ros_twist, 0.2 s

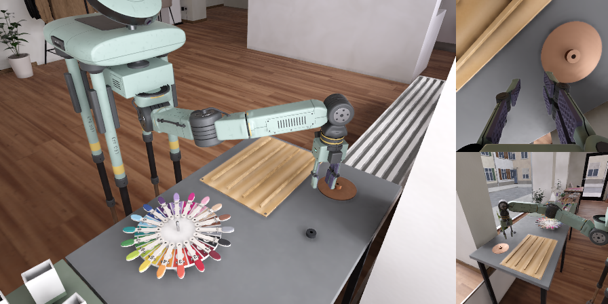R 838 203 68, -1 0 -100, 54 84 -1, 39. Base. Camera 1204 -535 690, -61 57 -55, 68 73 -1

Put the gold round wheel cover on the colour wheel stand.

twist: {linear: {x: 0.022, y: 0.230, z: -0.036}, angular: {x: 0.00, y: 0.00, z: 0.00}}
gripper: {position: 0.039}
cmd_vel: {linear: {x: 0.000, y: 0.000}, angular: {z: 0.00}}
